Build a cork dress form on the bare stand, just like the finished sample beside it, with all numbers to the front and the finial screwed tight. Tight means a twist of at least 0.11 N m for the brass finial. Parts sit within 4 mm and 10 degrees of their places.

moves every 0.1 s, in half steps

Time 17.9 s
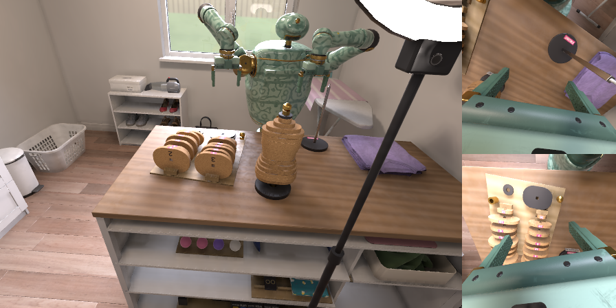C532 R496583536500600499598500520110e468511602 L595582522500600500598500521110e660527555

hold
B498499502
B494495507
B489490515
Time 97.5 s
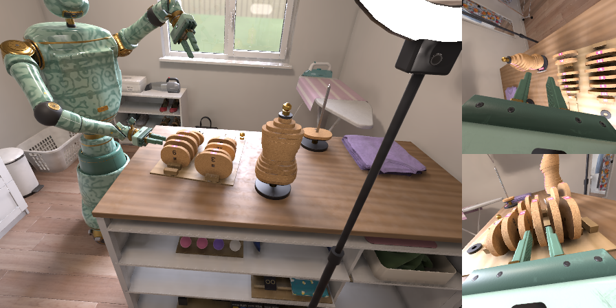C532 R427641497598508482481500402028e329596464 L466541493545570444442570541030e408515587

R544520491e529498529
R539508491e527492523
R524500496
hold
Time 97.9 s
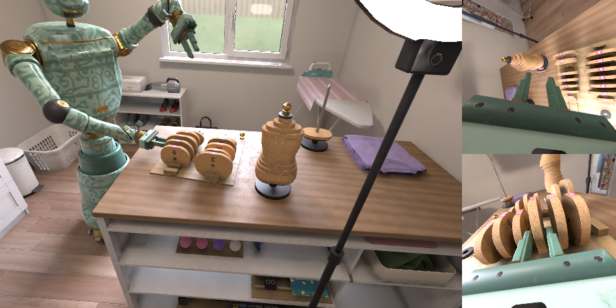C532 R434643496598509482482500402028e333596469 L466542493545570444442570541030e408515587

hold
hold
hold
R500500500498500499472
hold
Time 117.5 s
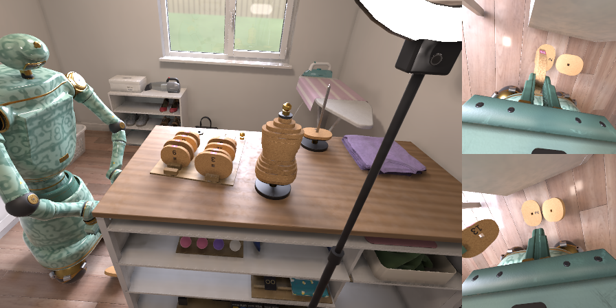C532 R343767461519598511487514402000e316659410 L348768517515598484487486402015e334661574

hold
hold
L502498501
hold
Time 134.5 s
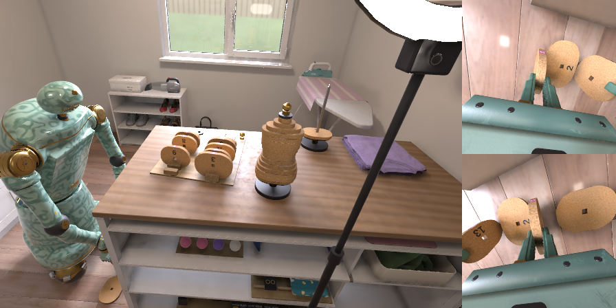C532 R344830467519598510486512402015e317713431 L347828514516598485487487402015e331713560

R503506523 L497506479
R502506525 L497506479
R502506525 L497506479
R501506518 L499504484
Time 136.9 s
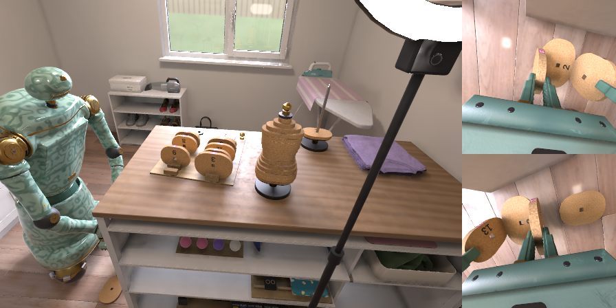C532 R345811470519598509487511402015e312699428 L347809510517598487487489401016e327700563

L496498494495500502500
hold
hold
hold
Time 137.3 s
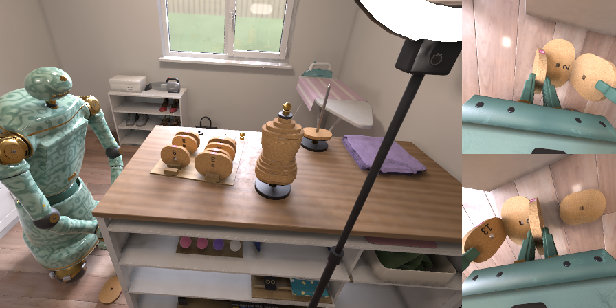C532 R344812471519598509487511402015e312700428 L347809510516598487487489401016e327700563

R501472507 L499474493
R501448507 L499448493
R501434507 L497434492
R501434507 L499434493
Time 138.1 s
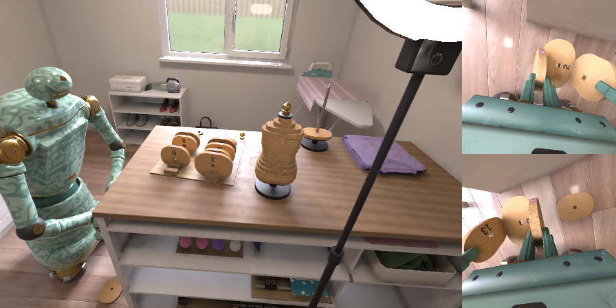C532 R344790471519598508486511402015e307697411 L347787510516598488487490401016e327697578

R501436507 L498436495
R501440507 L498440495
R500460504 L499462493
L499484493
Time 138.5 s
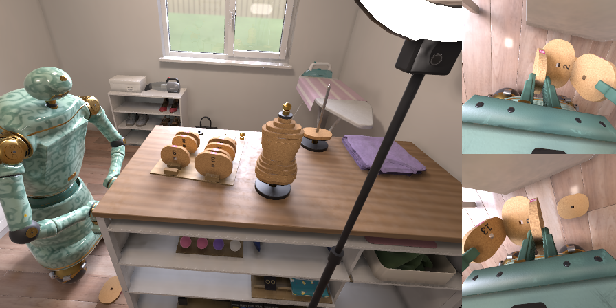C532 R344779471519598508486511402015e306695406 L347777510516598487487489401016e327695583

hold
R501494507
R501492507 L496492494
R499480506505498494500 L496482494492502494500
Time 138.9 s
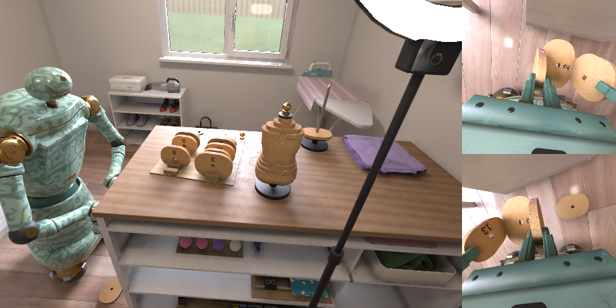C532 R344779471519598508486511402015e306695406 L347777510516598487487489401016e327695583

R497468507504496486500 L494470495491504487500
R497462507504496482500 L492464494491504485500
R497464507506496483500 L494466495491504485500
R498476505505498489500 L496476494
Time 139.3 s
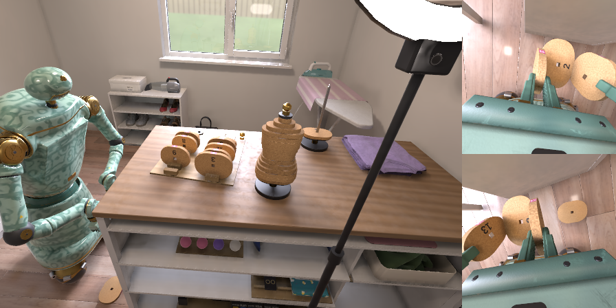C532 R344773471528596507490511401015e302695404 L346771510526596486484490402016e323695586

R499488506 L496488494493502497500
hold
R501494507
hold
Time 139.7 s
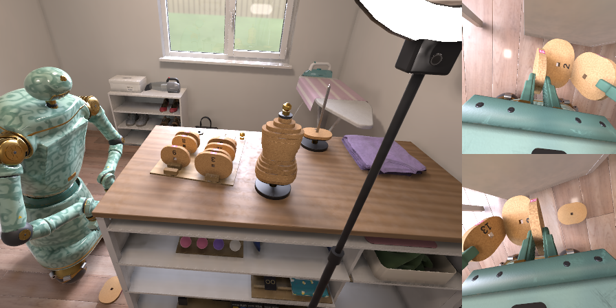C532 R344772471530595507490511401015e302695404 L345770510527595485484490402016e323695587

R501490507 L501490494
R502482505e498486495 L501482494e499484506
R502472505e495474496 L501474494e498474505
R501464507e495464498 L498466495e496464505
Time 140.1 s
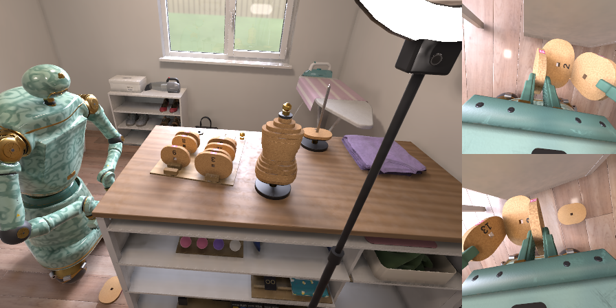C532 R344769471530595507490511401015e301692404 L346767510527595485484489402016e322692587

R501458507505498498500e494458499 L499458493494502499500e496458505
R502450505e493452497 L499450493e496452505
R501444507e494450495 L499444493e495450506
R501442507e494450495 L499442493e497450507
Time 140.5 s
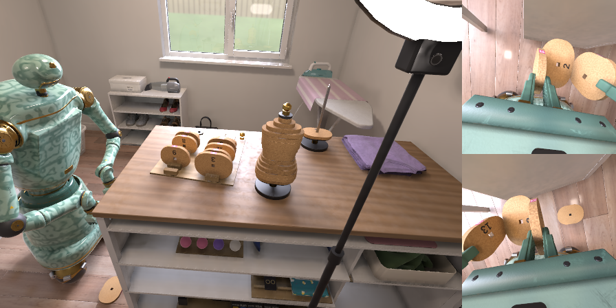C532 R344758471531595507490510401015e300683404 L346756510528595485483490402016e321683587

R499444506e494452495 L499444493e497452507
R499452506e495452496 L496452494e498452505
R499456506e495452496 L496456494e496452505
R501454507e495452498 L499454493e497452503
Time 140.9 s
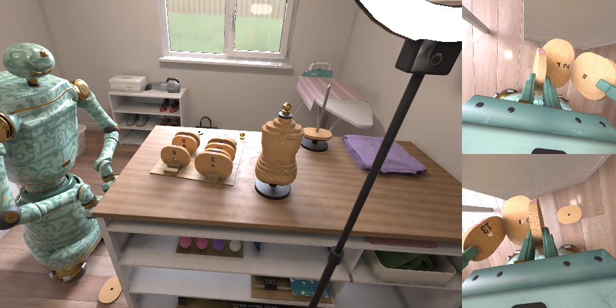C532 R345749471531595507490511401015e299674405 L346747510528595485483489402016e320674586

R499452506e495450496 L497452492e497452503
R499452506e495450496 L496452494e498452505
R499454506e495450496 L496454494e498452505
R499456506e495452498 L496456494e497452503
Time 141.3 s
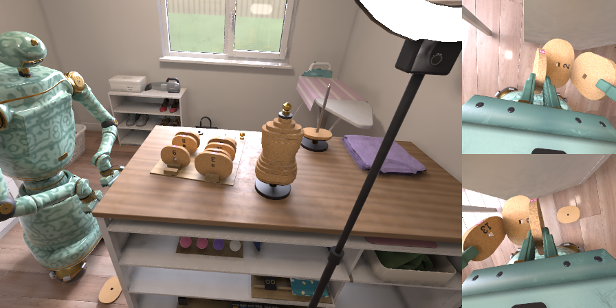C532 R345740471531595507490511401015e298664406 L346738510528595485483489402016e319664586

R499452506505498498500e495450498 L497454492e497452503
R498452508e495450498 L496454494e497452503
R498452508e495450496 L496452494e498450505
R498454508e495452498 L496454494e498452504
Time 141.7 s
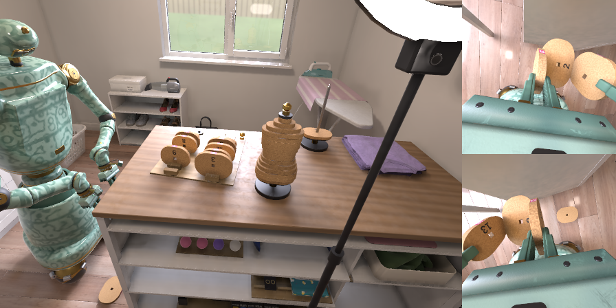C532 R345731471531595507490510401015e297654406 L346729510528595485484489402016e318654586

R499454506e496452498 L496454494e498452504
R499454506e495452496 L496454494e498452505
R499454506e496452498 L496456494e497452503
R498454508e496452498 L496454494e497452503
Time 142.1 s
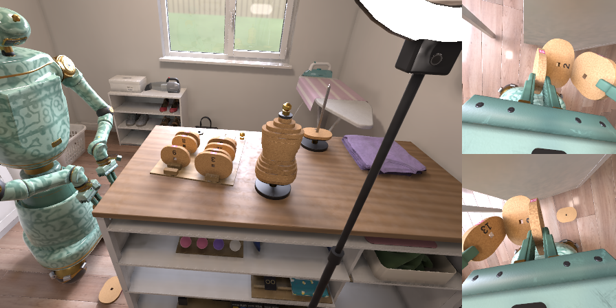C532 R345722471531595507490510401015e296644407 L346720510528595485484489402016e317644585

R498454508e496452498 L496452494e497452503
R498454508e495452498 L496454494e498452504
R499454506e495452498 L496456494e498452504
R498456505e495452498 L497456492e497452501
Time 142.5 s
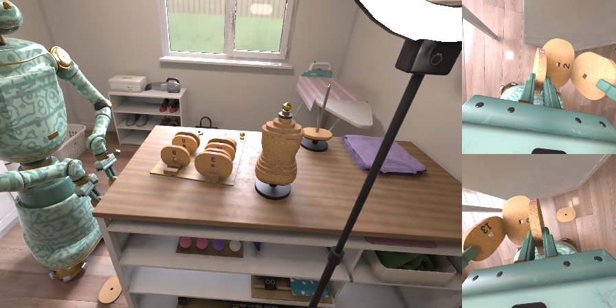C532 R344713471531595507490511401015e296634408 L346711511528595485484489402016e316635585

R498456505e496452498 L497456492e497452501
R498454508e496452498 L496454494e498452504
R498454508506498501500e496454498 L496454494e498452504
R498454508e496452498 L496454494e498452504
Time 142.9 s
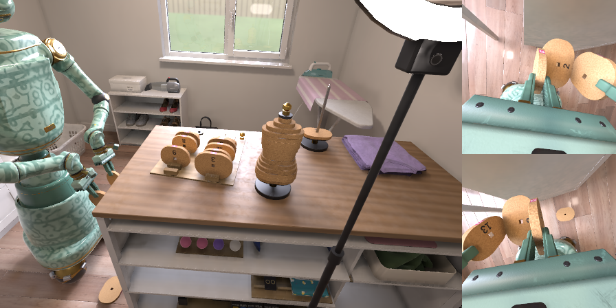C532 R344704471530595507490511401015e295624409 L346702511528595485484489402016e315625584

R497456507e496452498 L497456492e497452501
R499462506e497452501 L497462492e497454501
R498470508e497458503 L496470494e496458498
R498478508e497472501 L496478494495502502500e499470502
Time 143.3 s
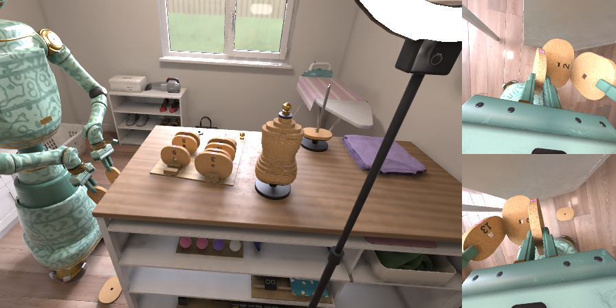C532 R344698471530595507490511401015e295615410 L346696511528595485484489402016e315615583

R497486507e499486497 L496486494e500486504
R498492505506500501500
hold
L496494494
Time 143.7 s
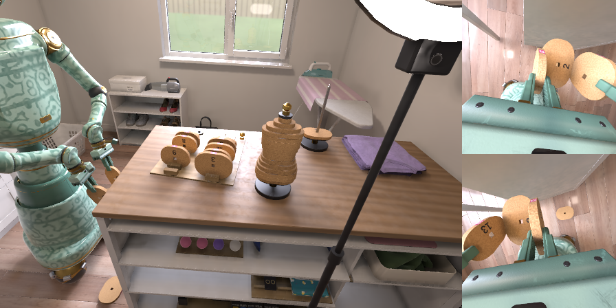C532 R344697471530595507490511401015e295613410 L346695510527595485483490402016e315614583

hold
hold
R498462504505500498500 L501462489493504501500
R497430501507504499500 L502430486495508502500
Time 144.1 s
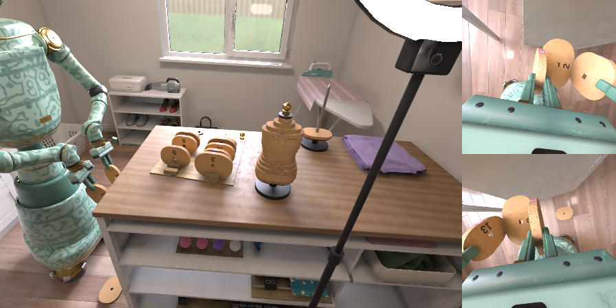C532 R344693470530595507489510401015e294613409 L346690510527595485483489402016e315614584

R496412498506506501500 L505412485495510502500
R497408497506506501500 L505408485493510501500
R497404497507506499500 L505406485492510503500
R497404497507506499500 L505406485494510504500
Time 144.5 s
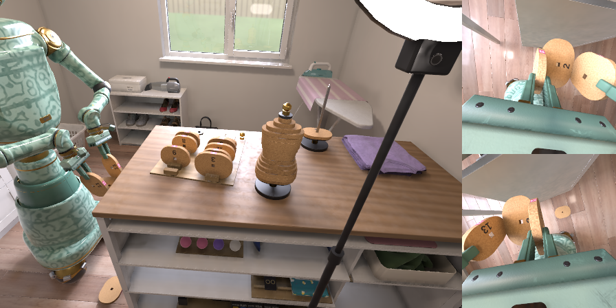C532 R343674469530595505483511402015e294610402 L347672508525595484477489403016e320609587

R497406497506506501500 L504406482495510502500
R497406497506506501500 L505404485495510502500
R496406498507506499500 L505406485494510504500
R496404498505506498500 L505404485492510503500
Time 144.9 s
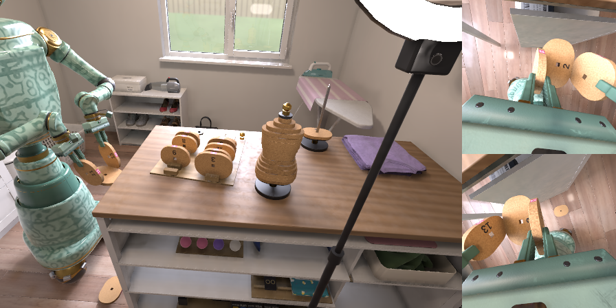C532 R342655467529596504477511403015e297606399 L349653506523596483472489405016e327604587

R497406497504506500500 L503406484493510501500
R497404497506506501500 L503404484495510502500
R496406494507506499500 L503404484494512504500
R496406494505506498500 L503404484494512504500
